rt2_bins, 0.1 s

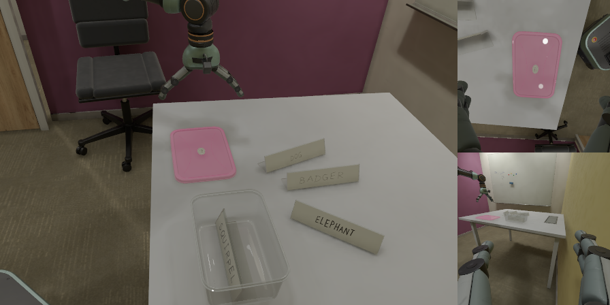R 483 -350 181, 48 88 -7, 88 -47 9, 126, tips 0 -75 146, 12 74 147, -12 74 147. L 393 646 183, 0 1 -100, -70 -71 -1, 126, tips 0 102 126, 12 -100 130, -12 -100 130. Camera 912 -24 652, -43 67 -61, 83 56 3

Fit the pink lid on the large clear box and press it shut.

0 128 129 121 128 128 128 0 128 128 128 128 128 128 128 128 128 128 128 122 128 128 128 0 128 128 128 128 128 128 128 128 128
